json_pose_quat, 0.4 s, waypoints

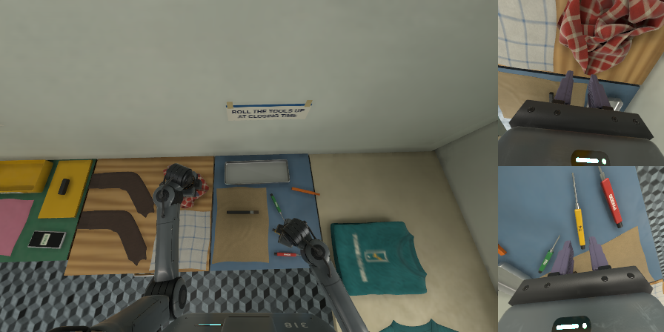R 232 -150 76, 0 1 -100, -92 39 0, 32. L 411 237 115, 0 0 -100, 100 0 0, 30. Base. Head 0 69. Camera 216 0 919, 36 0 -93, 0 -100 0
{"right": {"position": [0.232, -0.150, 0.076], "rotation": [0.002, -0.554, 0.833, 0.003], "gripper": 0.032}, "left": {"position": [0.411, 0.237, 0.115], "rotation": [0.001, -0.708, -0.707, 0.000], "gripper": 0.030}, "base": [0.000, 0.000, 0.000], "head": [0.002, 1.200]}

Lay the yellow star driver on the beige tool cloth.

{"right": {"position": [0.222, -0.171, 0.070], "rotation": [0.000, -0.532, 0.847, 0.000]}, "left": {"position": [0.412, 0.237, 0.115], "rotation": [0.001, -0.707, -0.707, -0.001]}}
